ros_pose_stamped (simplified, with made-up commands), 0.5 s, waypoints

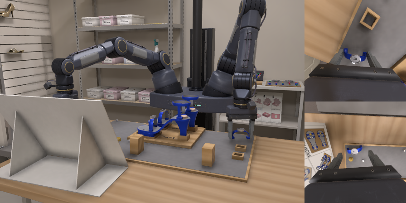R 675 -351 884, 0 0 -100, -99 -12 0, 82. L 403 300 816, 0 0 -100, 41 -91 0, 73. Base. Camera 1524 409 1199, -89 -40 -22, -40 91 -2
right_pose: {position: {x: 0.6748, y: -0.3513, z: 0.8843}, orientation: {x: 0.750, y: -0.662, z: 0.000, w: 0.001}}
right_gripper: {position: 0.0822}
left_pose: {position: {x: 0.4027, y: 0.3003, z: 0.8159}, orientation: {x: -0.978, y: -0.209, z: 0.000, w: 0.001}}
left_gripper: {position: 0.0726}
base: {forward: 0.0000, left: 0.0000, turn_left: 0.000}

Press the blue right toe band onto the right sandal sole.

right_pose: {position: {x: 0.6746, y: -0.3515, z: 0.8844}, orientation: {x: 0.750, y: -0.662, z: 0.000, w: 0.001}}
left_pose: {position: {x: 0.3962, y: 0.1709, z: 0.9566}, orientation: {x: -0.919, y: -0.395, z: 0.000, w: 0.002}}
left_gripper: {position: 0.0627}
base: {forward: 0.0001, left: -0.0002, turn_left: 0.000}
